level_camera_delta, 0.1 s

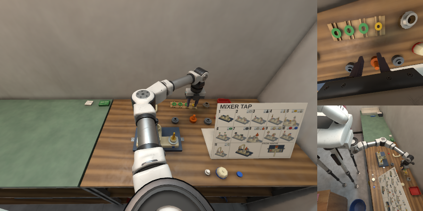R 221 555 570, -1 100 0, 100 1 1, 38. Base. Head 11 45. Camera 1445, 0 70 71, 100 0 0

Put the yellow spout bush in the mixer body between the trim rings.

R526518544501500500500 E501500
